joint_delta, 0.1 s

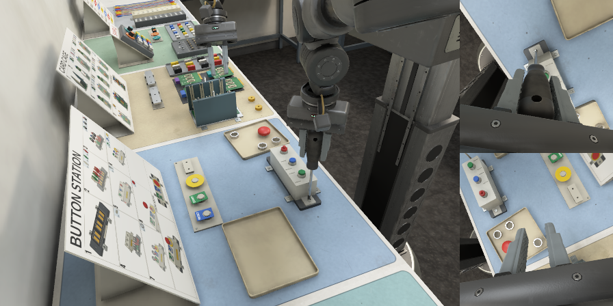R joints 92 59 -97 133 -51 -5 91, 432 -206 237, 19 52 -83, 94 -34 0, 24. L joints 101 17 -116 133 -66 -8 67, 364 143 167, 0 0 -100, 70 -71 0, 33. Torso joints 859. Base. Camera 717 589 617, -27 -73 -62, -91 40 -8

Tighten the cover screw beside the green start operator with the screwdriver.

L497503504502495499789468 B500500500
